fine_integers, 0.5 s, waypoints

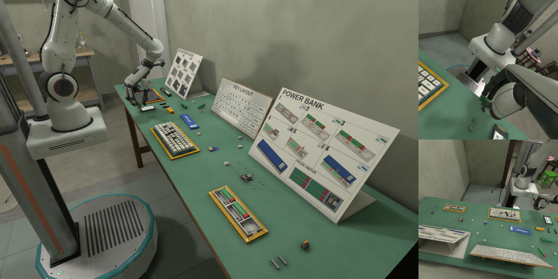R 391 107 104, 1 0 -100, -99 -11 -1, 13, tips 22 48 176, 34 82 178, 9 82 178, -14 61 80, -31 60 72. Base. Camera 158 -1123 557, 40 77 -50, 88 -48 -3
39084,10743,10407,-23379,20885,-171,1307,2151,4786,17639,3358,8247,17781,902,8199,17811,-1414,6064,7980,-3130,5967,7180,0,0,0

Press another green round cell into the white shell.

36432,-1091,11929,-26954,14352,-819,13,2245,6048,17265,3267,7714,17606,814,7648,17512,-1431,6093,7967,-3049,5918,7199,-5,-1,5
